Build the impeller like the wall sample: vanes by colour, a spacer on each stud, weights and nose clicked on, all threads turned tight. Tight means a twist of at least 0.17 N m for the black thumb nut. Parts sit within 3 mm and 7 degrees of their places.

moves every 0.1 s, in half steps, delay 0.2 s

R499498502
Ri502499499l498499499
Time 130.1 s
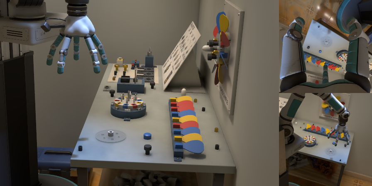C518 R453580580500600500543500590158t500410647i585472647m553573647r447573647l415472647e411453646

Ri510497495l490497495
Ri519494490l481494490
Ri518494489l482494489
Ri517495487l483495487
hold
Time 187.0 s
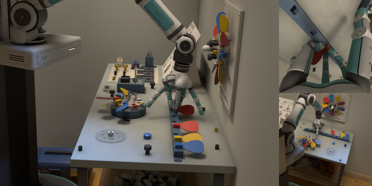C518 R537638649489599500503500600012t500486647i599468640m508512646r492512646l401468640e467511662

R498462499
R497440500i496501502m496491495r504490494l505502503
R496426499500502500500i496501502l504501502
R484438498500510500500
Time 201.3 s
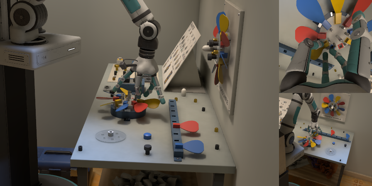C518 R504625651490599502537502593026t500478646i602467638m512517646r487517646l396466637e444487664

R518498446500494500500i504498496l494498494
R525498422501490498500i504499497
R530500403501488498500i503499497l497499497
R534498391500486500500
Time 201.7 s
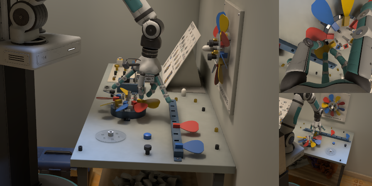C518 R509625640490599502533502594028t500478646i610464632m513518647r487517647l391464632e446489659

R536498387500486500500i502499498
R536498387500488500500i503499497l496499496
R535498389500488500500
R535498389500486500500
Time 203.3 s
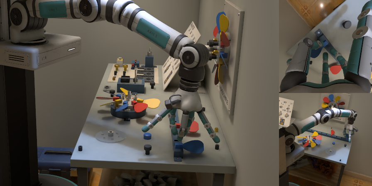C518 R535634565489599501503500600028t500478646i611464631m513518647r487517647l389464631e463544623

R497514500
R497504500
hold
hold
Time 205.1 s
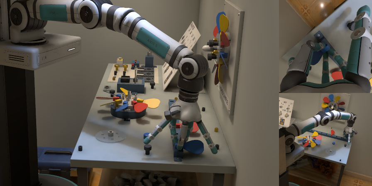C518 R535639564489599500503500600012t500485646i603466638m508511646r492512646l398467638e463546623

Rl506502504
Ri499501501l506502504
hold
R499484502
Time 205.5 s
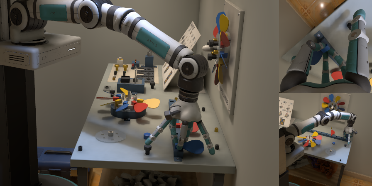C518 R535639565489599500503500600012t500485646i599468641m508511646r492511646l403469642e463546623

R499464502
R497440500
R496424502
R494428511500498500500
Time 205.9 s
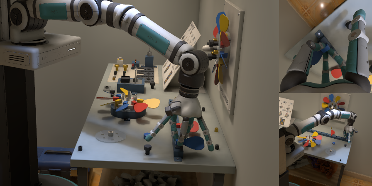C518 R535632564489599500503500600012t500485646i600468640m508511646r492511646l405469643e463542623

R490450527
R483474550500494500500
R476490572500492500500
R469496592500490500500
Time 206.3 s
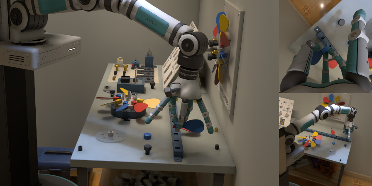C518 R533621570489599500501500600012t500485646i600468640m508511646r492511646l405469643e460527627

R465496608500490500500m496490495r504491495
R462496619500488500500
R460498622500488500500
R460500622502488501500
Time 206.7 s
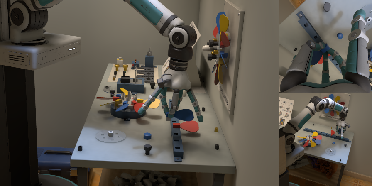C518 R525621596490599498492501600012t500485646i600468640m508511646r492511646l405469643e456508638

R460500622502488501500
R461498620502488501500
R461498620502488501500
R459498619500488500500
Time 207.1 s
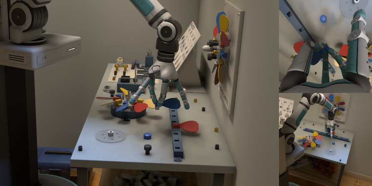C518 R517621622490599497483501599012t500485646i600468640m508511646r492511646l405469643e450495651

R459498619500488500500
R462498616502488501500
R465498608502488501500
R470498587502492501500
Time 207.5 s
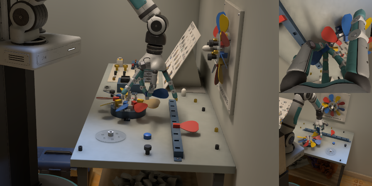C518 R509621645490599496475502597012t500485646i600468640m508511646r492511646l405469643e444487664

R479498559502494501500
R489506532
R495520514
R496528502
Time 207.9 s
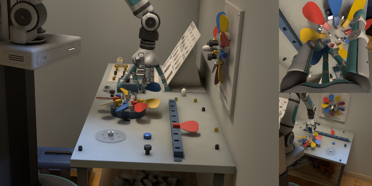C518 R505621659490599495470501595012t500485646i600468640m508511646r492511646l405469643e442484670

R497528498
R498518499t500512493m496490494r503490495
R498508499
R498500499
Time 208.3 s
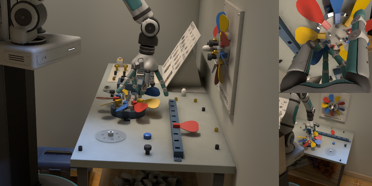C518 R504627659489599496470501595012t500485646i600468640m508511646r492511646l405469643e445487669

hold
hold
R496498502496502492500
R493500502494506485500
R493502502496504489500
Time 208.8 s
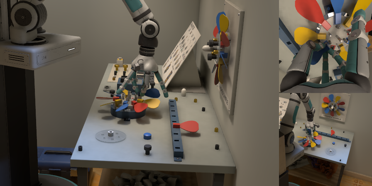C518 R504628660493600494471504596012t500485646i600468640m508511646r492511646l405469643e445487670

R496504499
R498508499
R498508499
R498506499
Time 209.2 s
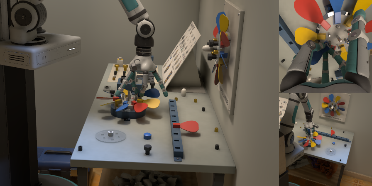C518 R504629660496600493473506596012t500485646i600468640m508511646r492511646l405469643e444486670

R498504499
hold
hold
hold
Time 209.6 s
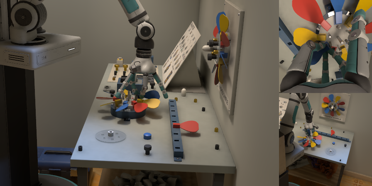C518 R504630660496600493473506596012t500485646i600468640m508511646r492511646l405469643e445487670

R497504500t500506497m499495498r502495498
R497510500t500501500m500499500r500499500
R498510499t500499500m500501500r500501500
R498506499m500501499r499501499
R498500499t500500499m501501499r499501499
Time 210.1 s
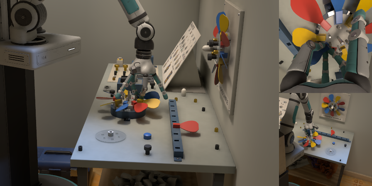C518 R504632660496600493473506596014t500484647i600468640m508511646r492512646l405469643e446487670

R498494499t500499499
R498478499t500495499m504504500r496504500l499500499
R496464499t500495500i506498495m504505501r496504501l491497494
R496462499i505498496r497504501l489496492
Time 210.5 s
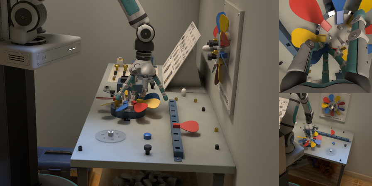C518 R504631660496600493473506596019t500481646i600468640m509513646r490514645l405469643e445487670

R498470499t500499501i510496492l489496492
R506484489500502500500l490497492
R511494476500504500500i507498494l492498494
R525498453502508501500
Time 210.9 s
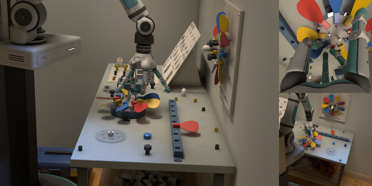C518 R504625659496600493473506596027t500478646i605466636m512517646r487517646l394465635e442484670

R537498433503512502500i504499496l498499498
R547498416503514502500i506498494l498499498
R553498405503514502500i505498495
R555498402503516502500
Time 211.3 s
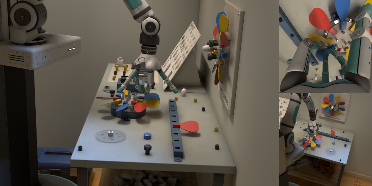C518 R513624646494600495481504598027t500478647i608465634m512517647r487517646l388464630e447489664

R555498402502516501500i502499498
R555498402502516501500
R554498403500516503500
R548500411500514503500i504499496
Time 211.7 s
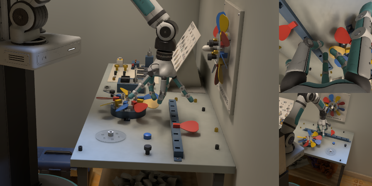C518 R524624627492600498491501600027t500478647i609465633m512517647r487517646l387463629e455499653

R542502424502512501500
R529514447500510500500
R517530467500506500500
R505548486
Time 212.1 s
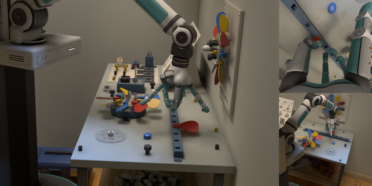C518 R535626608489599501502500600027t500478647i609465633m512517647r487517646l387463629e461511644

R501556496
R497546500
R498528499
R497512500
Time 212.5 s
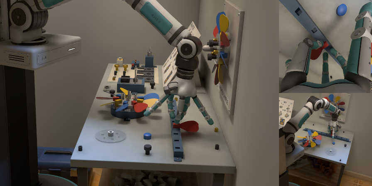C518 R536636607489599501503499600027t500478647i609465633m512517647r487517646l387463629e465519642

hold
hold
Rr499501501
Rt500502500m499499500r500500501
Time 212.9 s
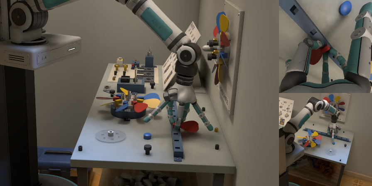C518 R536638607489599501503500600027t500478647i609465633m512517647r488517646l387463629e465519642

Rt500505500m497496500r502497501
Rt500505500r503497500
Rt500505500m497496500r503496500
Rt500505500m497496500r503496500
Rt500505500m497496500r503496500
Rt500501499m499499499r500499500
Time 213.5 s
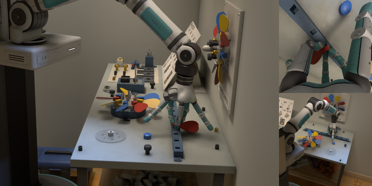C518 R536638607489599501503500600017t500484647i609465633m509513647r490513646l387463629e465519642

Rt500506496i503499497m497496497r502496497l501500501
Rt500511494i500500499m495492495r505493495l504501504
Rt500514492i497501502m494490493r507491493l507502506
Ri496501504l507502506
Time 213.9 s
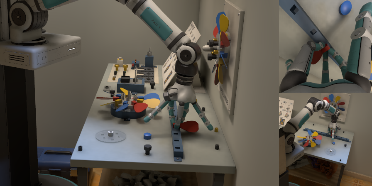C518 R536638607489599501503500600013t500485647i608465634m508512647r492512646l388463630e465519642

Ri497501503l506502505
Ri498501502r505491495l506502505
Ri497501502r504491495l506502505
hold
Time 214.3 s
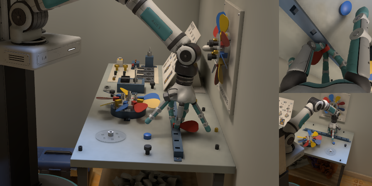C518 R536639607489599501503500600012t500486646i603467638m507512646r493512645l395466636e465519642

R498494499
R498478499i497501502m495490495r504490495
R498456499
R497432500
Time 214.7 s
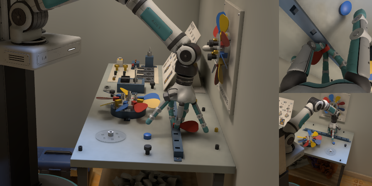C518 R536638607489599501503500600012t500486646i600468640m507512646r492512646l400467640e465519642

R496420502
R490434513500494500500
R480458527500486500500
R465478554500474500500
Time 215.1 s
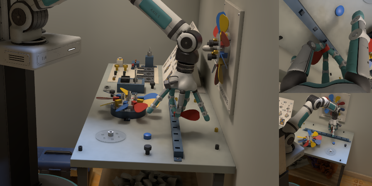C518 R536624607490599500502500600012t500486646i597469642m507512646r492512646l400467640e461510645

R451490576501462498500
R440498595501452498500
R434498603500448497500i499500500m496489494
R433498604500448500500
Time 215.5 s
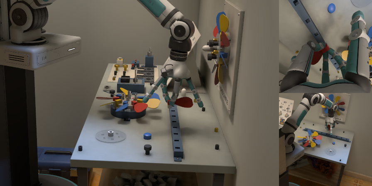C518 R528620620491600498480500598012t500486646i597469642m507512646r492512646l400467640e454498653

R433498604500448500500
R434498606500448500500i497501502
R433498604499448502500
R437498595499450502500
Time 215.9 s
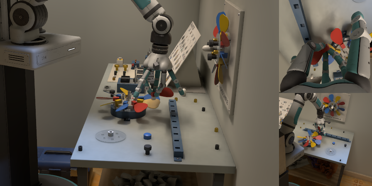C518 R513620643493600494443501582012t500486646i596469642m508512646r492512646l400467640e444486665

R444498586500456503500
R459498562500470503500
R475502537502482501500
R488516516
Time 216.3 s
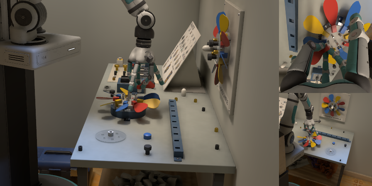C518 R501620663495599490418501558012t500486646i593470644m508512646r492512646l400467640e436481673

R495530504500498500500i501500499m496489494r503490495
R498534499500500500500
R498526499
R497512498i498500501m497489494
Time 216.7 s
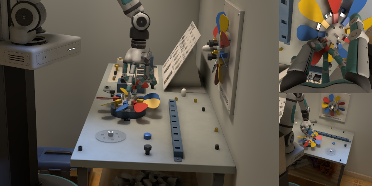C518 R499625666495599490415501553012t500486646i593470644m507512646r492511646l400467640e439483674

hold
R497498500
hold
hold
